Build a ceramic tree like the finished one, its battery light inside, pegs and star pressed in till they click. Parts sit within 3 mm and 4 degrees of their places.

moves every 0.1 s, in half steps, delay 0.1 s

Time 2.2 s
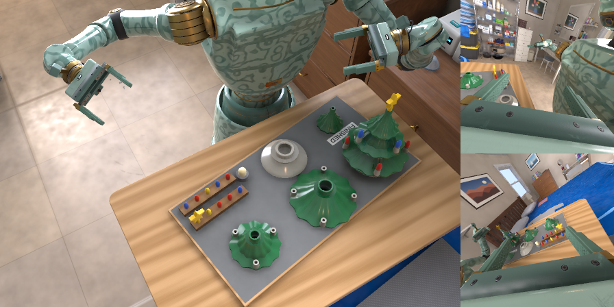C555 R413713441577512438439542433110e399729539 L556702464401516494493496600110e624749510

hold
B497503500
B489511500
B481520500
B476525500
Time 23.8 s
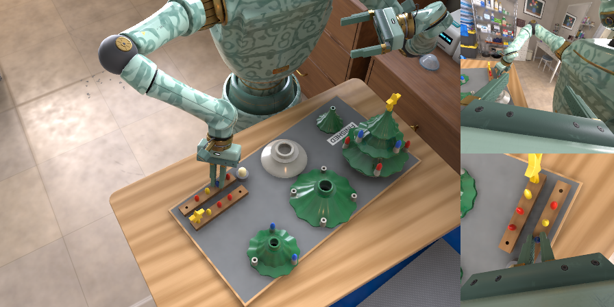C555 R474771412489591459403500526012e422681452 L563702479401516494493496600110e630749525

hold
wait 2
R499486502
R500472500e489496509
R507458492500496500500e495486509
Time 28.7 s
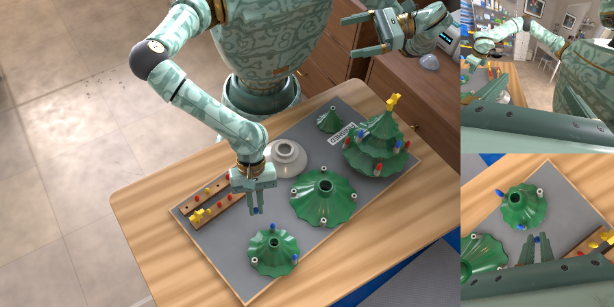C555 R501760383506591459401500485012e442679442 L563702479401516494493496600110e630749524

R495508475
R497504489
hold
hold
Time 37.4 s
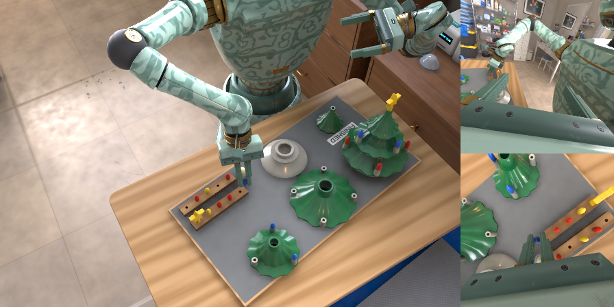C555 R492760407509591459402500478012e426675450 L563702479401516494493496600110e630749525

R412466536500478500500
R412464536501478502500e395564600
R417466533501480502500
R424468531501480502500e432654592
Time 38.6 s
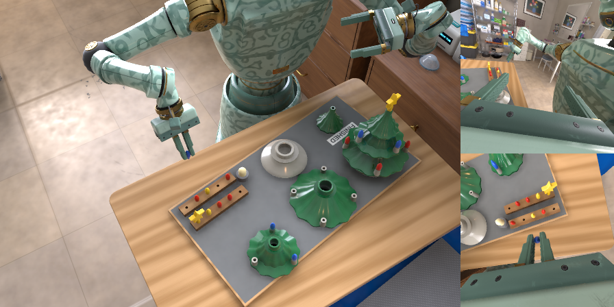C555 R457745420522591464414500449012e394717488 L563702479401516494493496600110e630749525

Re502512499
Re509532497
Re517546493
Re519548491
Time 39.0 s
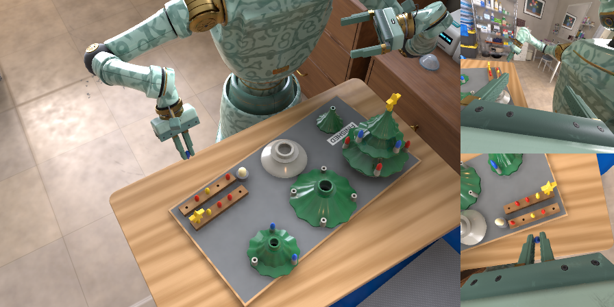C555 R457745420521591464414500449012e395720487 L563702479401516494493496600110e630749524

Re524552490
Re529554488
Re524542489
R502500501
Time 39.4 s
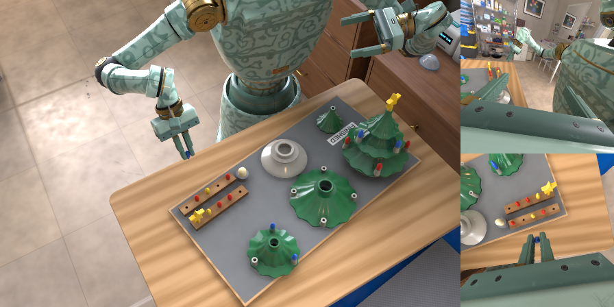C555 R456745420522591464414500449012e400731485 L563702479401516494493496600110e630749525

hold
hold
hold
R505502491500498500500e497492495
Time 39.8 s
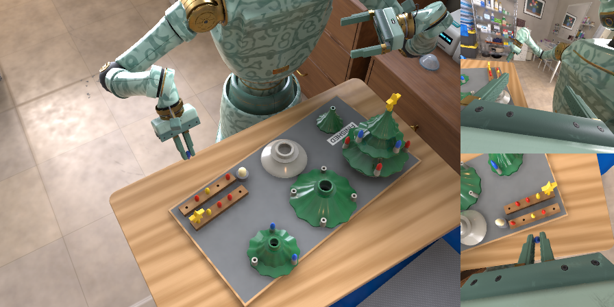C555 R457745420521591464414500449012e402733484 L563702479401516494493496600110e630749524

R515506477e496478484
R527512460498496499500e499462468
R538516443498494499500
R549520429498492499500
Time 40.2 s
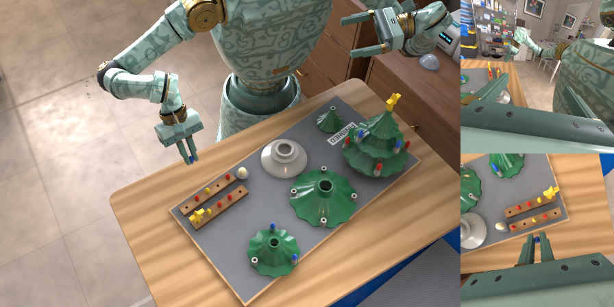C555 R459746417521591465414500448012e401729481 L563702479401516494493496600110e630749525

R556522419498492499500e546502430
R557524415498490499500
R557522415498490499500e564514432
R559524415498492499500e567508437
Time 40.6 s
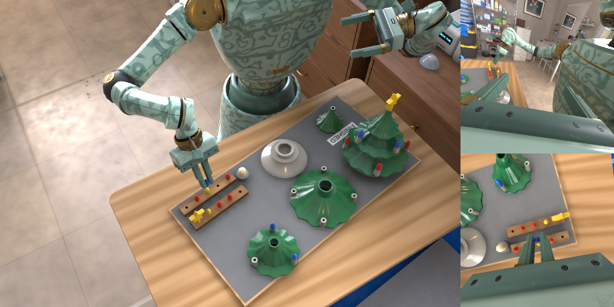C555 R470752399523591466418500443012e410728466 L563702479401516494493496600110e630749524

R559522415498492499500e567498439
R559520415498490499500e570490442
R557520415498492499500e576488443
R556518417498492499500e580488449
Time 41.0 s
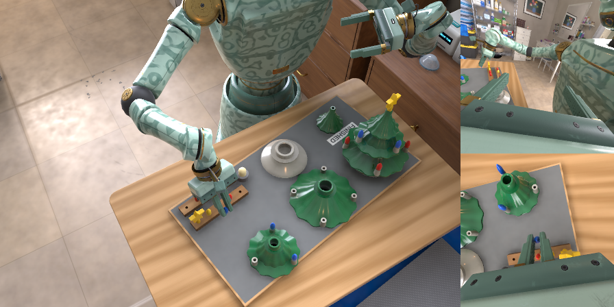C555 R482757382526591468422500438012e425728453 L563702479401516494493496600110e630749524

R553516422498492499500e579482453
R545512432498494501500e574480462
R538508444498494501500
R529506461
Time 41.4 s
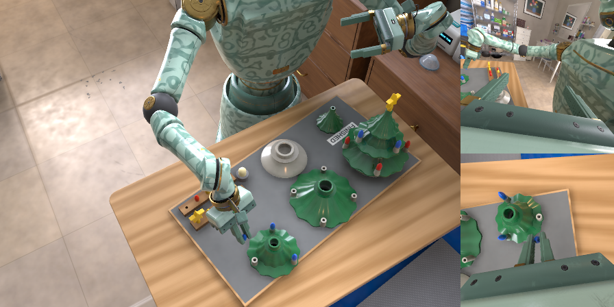C555 R493761365528591470425501434012e442724443 L563702479401516494493496600110e630749524

R518504476498498499500
R510500488
R503498497
hold
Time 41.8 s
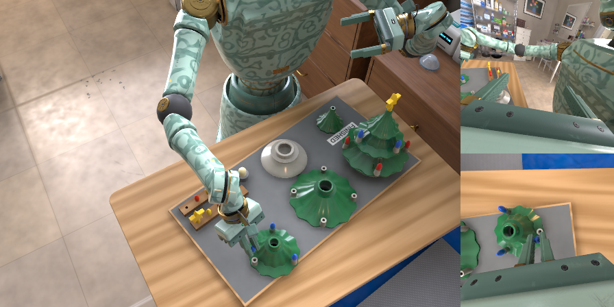C555 R497763359528591469426500432012e450722440 L563702479401516494493496600110e630749524

hold
hold
R503502490501500498500
R505508483
R505512485499500498500
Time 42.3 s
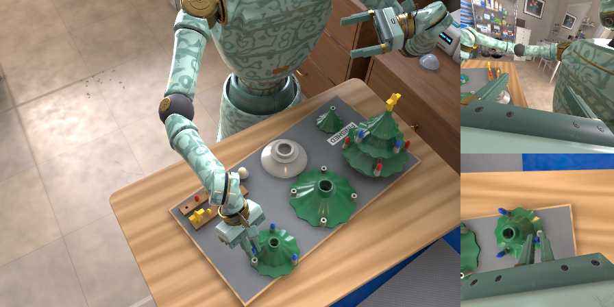C555 R497763358529591469426500432012e451722440 L563702479401516494493496600110e630749525

R505516491499500498500
R501518496
R501518498
R499522502
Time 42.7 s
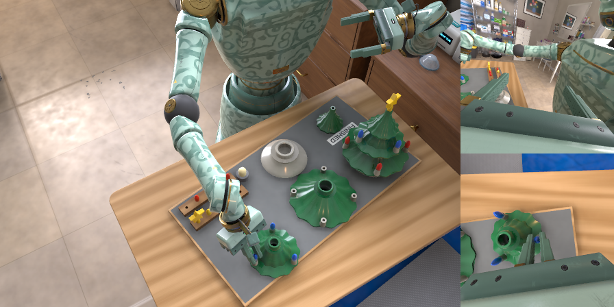C555 R498766356530590469427501432012e454722439 L563702479401516494493496600110e630749524

R499522502
hold
R499514502
hold
hold
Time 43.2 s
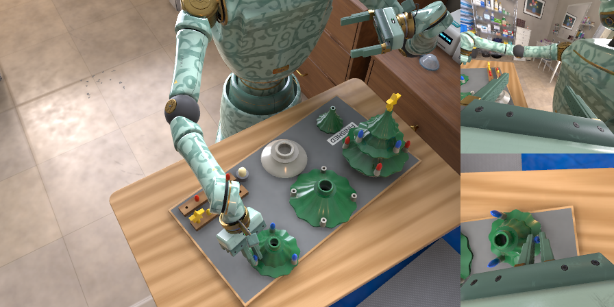C555 R498768356531590468427501432012e455723440 L563702479401516494493496600110e630749525

R499506502
R499500502
hold
R499500502502500501510
R499498502500500500508
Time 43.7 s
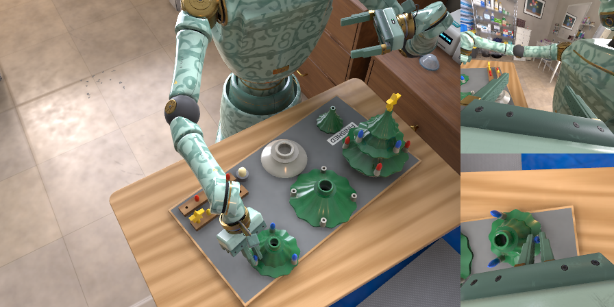C555 R498768356530590469427501432012e454723440 L563702479401516494493496600110e630749524

hold
hold
hold
hold
R500486500
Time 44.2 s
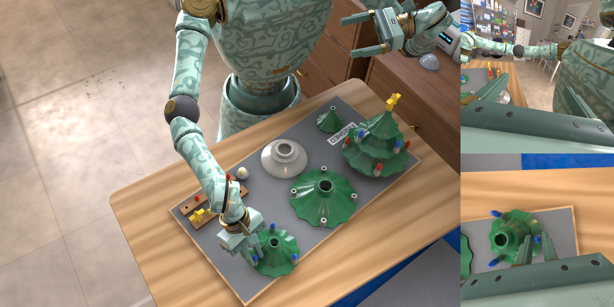C555 R498768356530590469426501432020e454723440 L563702479401516494493496600110e630749524

R499470502500500500506
R493452508500506500500
R485440516500512500500
R472440531500522500500e438484511
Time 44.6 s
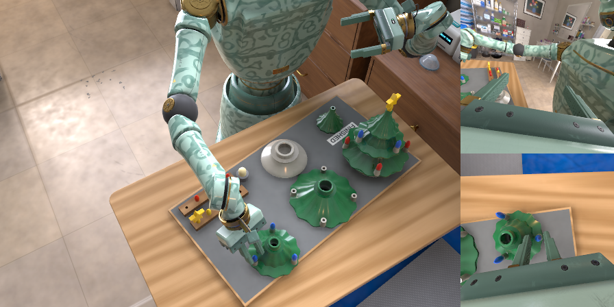C555 R498762356530590469425501433026e453721439 L563702479401516494493496600110e630749524

R461450547500532500500
R453468559500536500500
R447484564500536500500
R445494565500538500500e422492537
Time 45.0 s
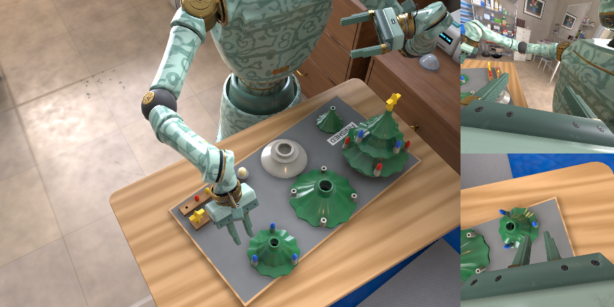C555 R490752365522590463413501450026e438719443 L563702479401516494493496600110e630749524

R444498567501538498500e426488538
R444502569501536498500
R444502569502536501500
R442506566502538501500
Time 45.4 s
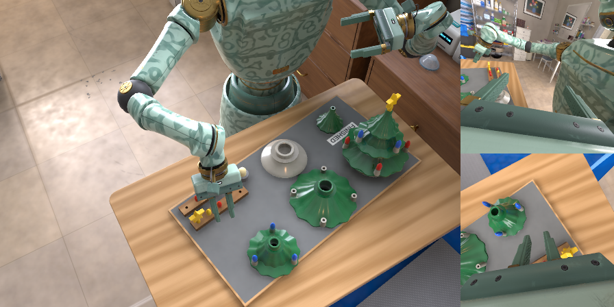C555 R478751379512590457403501475026e422718451 L563702479401516494493496600110e630750524

R444512567500538500500
R447524564500536500500
R452534556502534499500
R461540545502530499500
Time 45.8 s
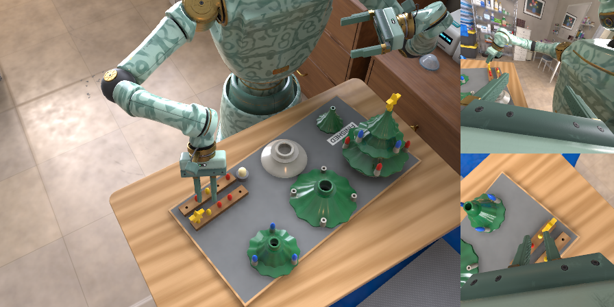C555 R467754392499590455400500502026e411716460 L563702479401516494493496600110e630749524

R471536533500524500500
R480528523500518500500
R489518516500512500500
R494510507
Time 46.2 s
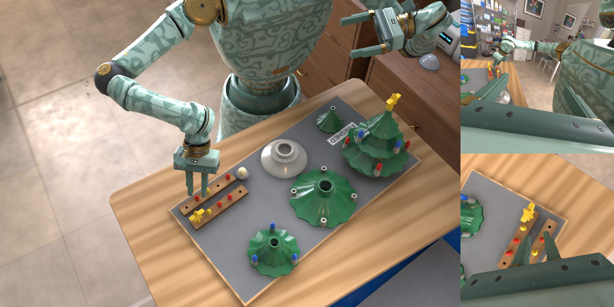C555 R460761400492590457402501520026e406715465 L563702479401516494493496600110e630750524

hold
hold
hold
hold
R499508502
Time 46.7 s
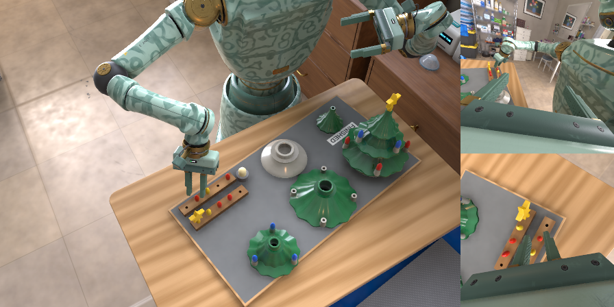C555 R460763401491590457403501522026e406716466 L563702479401516494493496600110e630749524

R497518503
R495528503
R498530501
R499528502
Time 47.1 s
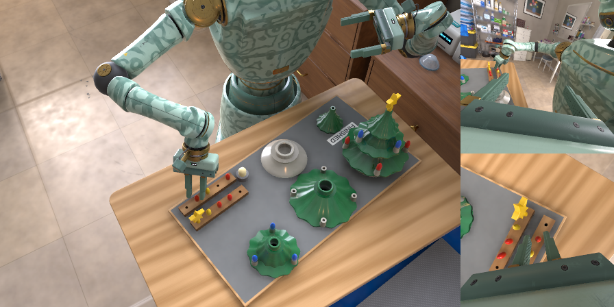C555 R459767401490590457403500522026e406716466 L563702479401516494493496600110e630749524

R500520500
hold
hold
hold
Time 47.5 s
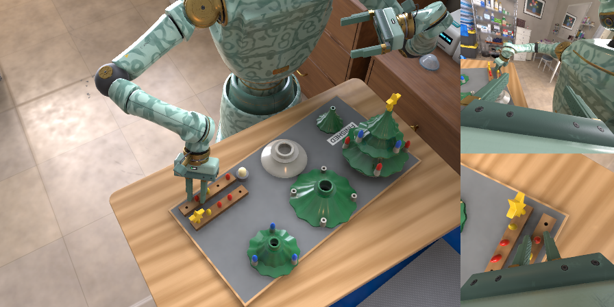C555 R459771401491590457403500522026e406718467 L563702479401516494493496600110e630749524

R499498502500500500474
hold
hold
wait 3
R500486500
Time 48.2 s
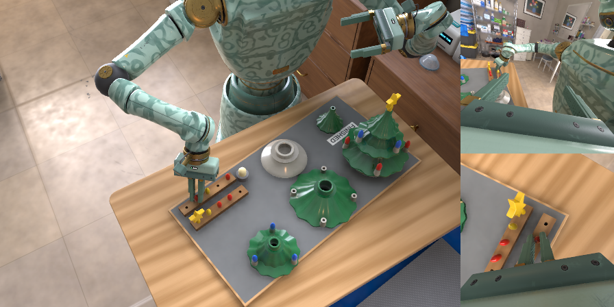C555 R459771401491590457403500522012e406718467 L563702479401516494493496600110e630749524

R502470501
R515456498500496500500
R531448495500492500500
R558444488500484500500
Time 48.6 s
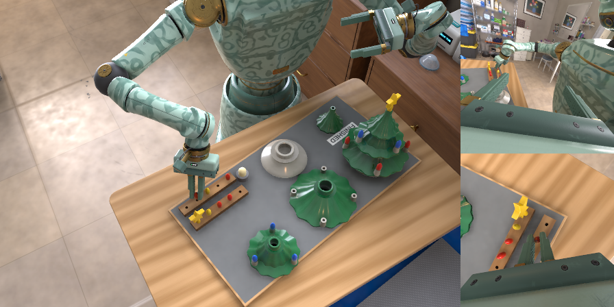C555 R459767401491590457402500522012e406717466 L563702479401516494493496600110e630749524

R584446484500476500500
R602462481499472502500e560496441
R611480479499470502500e567484439
R615490478500470500500e570480442
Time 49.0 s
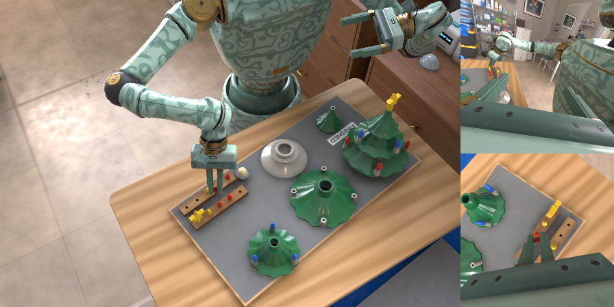C555 R476755398497590456400500506012e416717456 L563702479401516494493496600110e630749524

R615498480501472498500e570480448
R613500480499472498500e575486454
R615498480498470499500e577486459
R615500480500470500500e584492463
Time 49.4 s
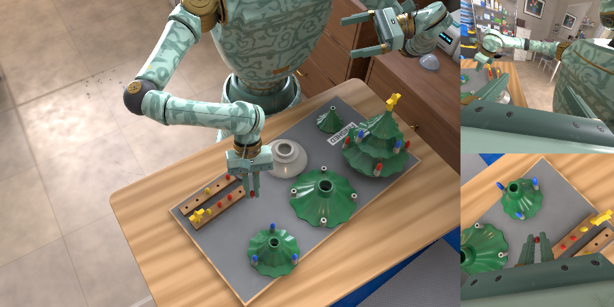C555 R500754393506590457401500485012e431713445 L563702479401516494493496600110e630749524

R615502480501470498500e586500470
R611512479499472498500
R606520482499472498500
R592526486498476499500
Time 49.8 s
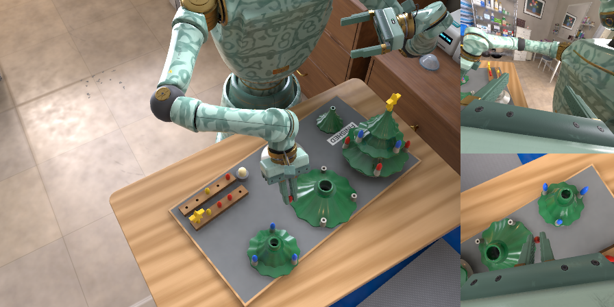C555 R524755388515590459407500464012e450712438 L563702479401516494493496600110e630749524

R572528488500480500500
R548526492501486498500
R528518496501492498500
R513510500
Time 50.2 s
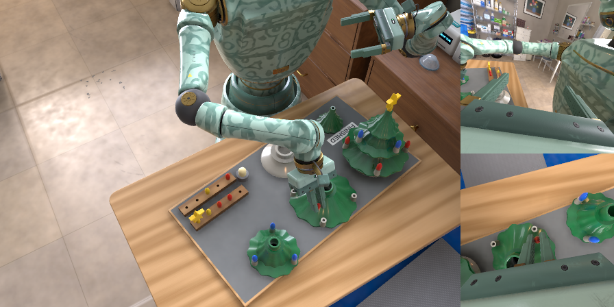C555 R540760386520590462413499451012e464715437 L563702479401516494493496600110e630749524

hold
hold
hold
R500500500
hold
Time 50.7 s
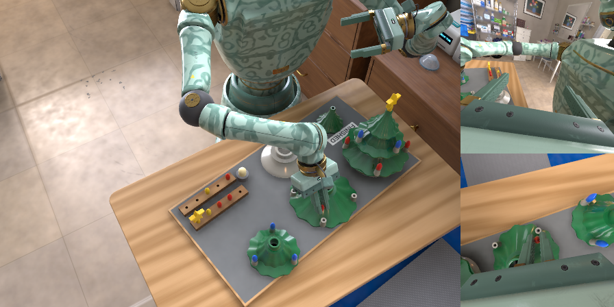C555 R542762385522590463414500450012e465716437 L563702479401516494493496600110e630749524

hold
hold
R503504490499500498500
R508510481
R510514480
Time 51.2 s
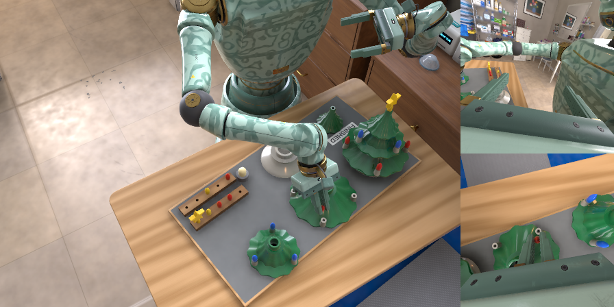C555 R542762384522590462414500450012e466716437 L563702479401516494493496600110e630749524

R508518486
R502520492
R501520498
R500520500
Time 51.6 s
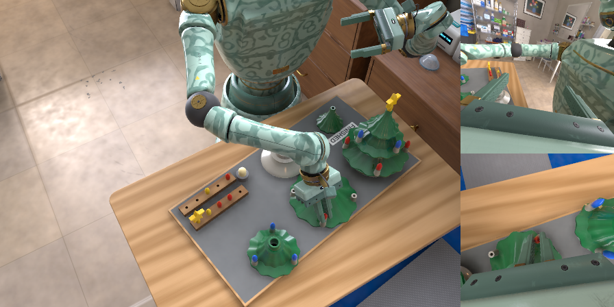C555 R544766381523590462414501450012e469718437 L563702479401516494493496600110e630749524

R500522500
R500520500
hold
hold
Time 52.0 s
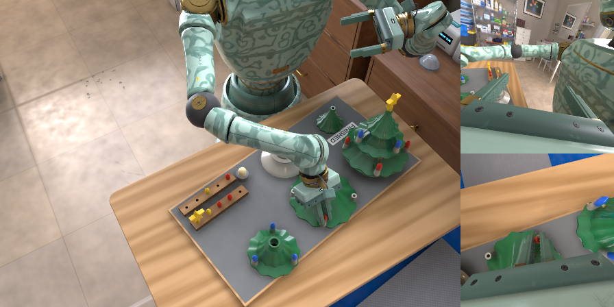C555 R544768381523589462414501450012e469719438 L563702479401516494493496600110e630749525

R499506502
R499500502
R499498502
R499498502500500500512
hold
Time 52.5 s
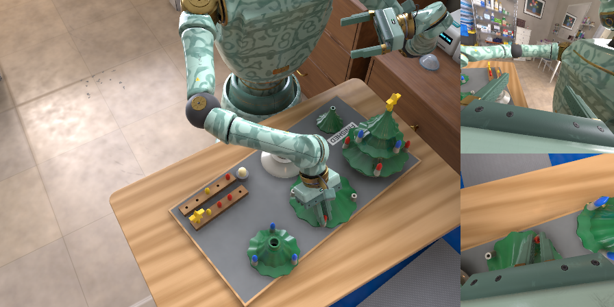C555 R544768381523590462414501450012e469719438 L563702479401516494493496600110e630749524

hold
hold
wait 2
R500486500
R498472501500500500503
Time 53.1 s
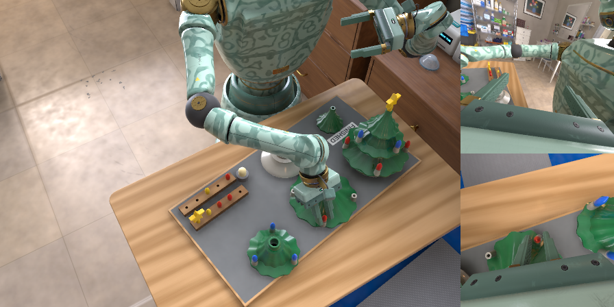C555 R544768381523590462414501450024e469719438 L563702479401516494493496600110e630749524

R482460505500504500500
R460458509500510500500
R427470513502522501500e434474499
R402486519502532499500e417478504
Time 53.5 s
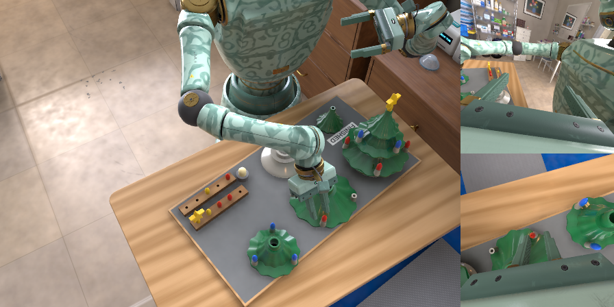C555 R538760382521590461411501454027e464715437 L563702479401516494493496600110e630749524

R392496524502536499500
R388498525502536501500
R391498523502536501500
R389500523502536501500
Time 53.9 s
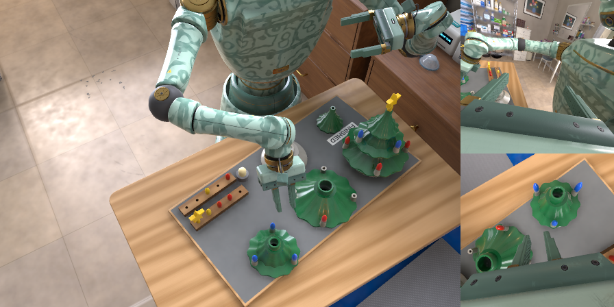C555 R516759387511590457402501478027e446712439 L563702479401516494493496600110e630749525

R388500525504536501500
R390500525503536503500
R392500524501536502500
R397502523502534501500
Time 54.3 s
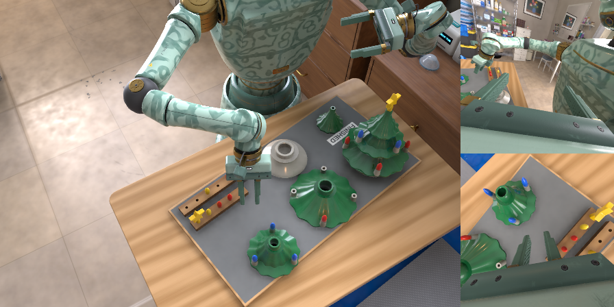C555 R493759392499590457400501504027e430710445 L563702479401516494493496600110e630749525

R411506519502528501500
R430510517502524501500
R459516511502518501500
R482520505501510502500
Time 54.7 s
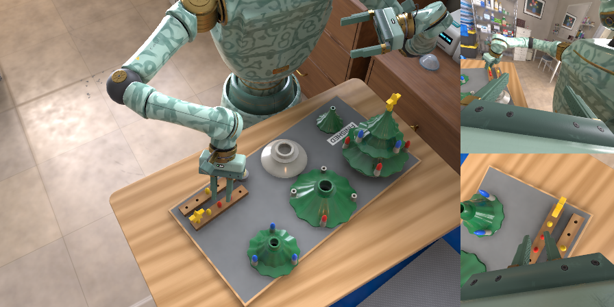C555 R476760395491591459403501524027e418709452 L563702479401516494493496600110e630749525

R493514502499504502500
R498504501500502500500
hold
R502498501
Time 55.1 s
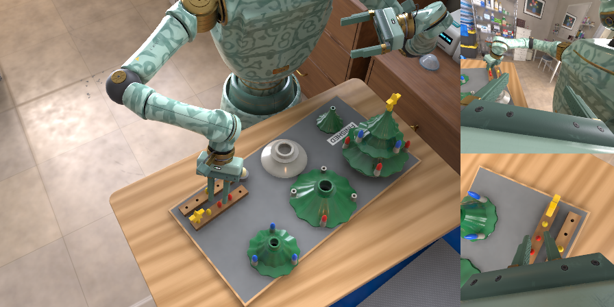C555 R474763396489591460404500527027e418710453 L563702479401516494493496600110e630749525

hold
hold
hold
R500508500
R500518500
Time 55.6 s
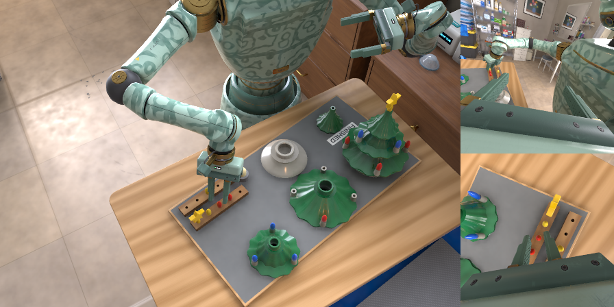C555 R475763396489591460404500527027e418710453 L563702479401516494493496600110e630749525

R500528500
R502532501
R501528502
R499518502
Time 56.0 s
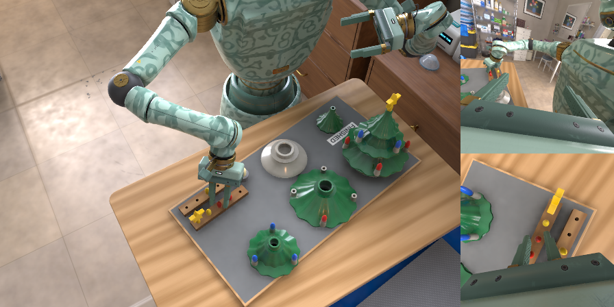C555 R475769396489591460404500527027e418713453 L563702479401516494493496600110e630749525

R498508499
R500502500
hold
R499498502500500500473
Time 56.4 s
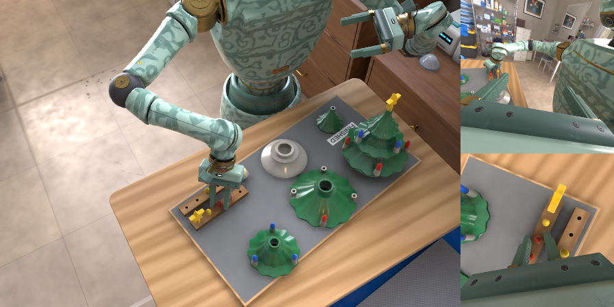C555 R475771396489591460404500527027e419714453 L563702479401516494493496600110e630749525

hold
hold
hold
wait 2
R500486500
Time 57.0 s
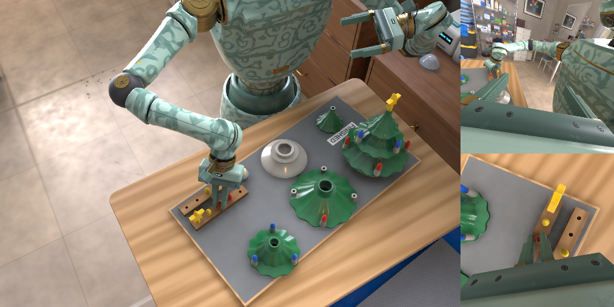C555 R475771396489591460404500527012e419714453 L563702479401516494493496600110e630749525

R502472501
R508458502500496500500
R517448505500492500500
R543442511500482500500
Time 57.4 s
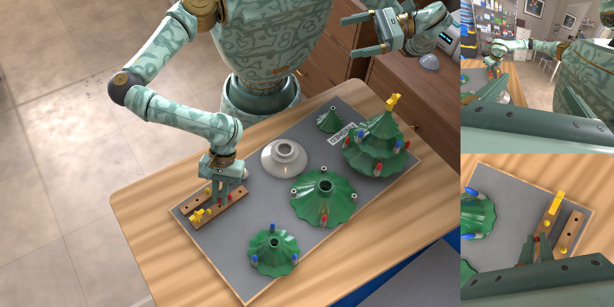C555 R476764396490591460403500525012e418712453 L563702479401516494493496600110e630749525

R568442518500474500500
R587460522500470500500
R599482524500468500500
R605496525500466500500
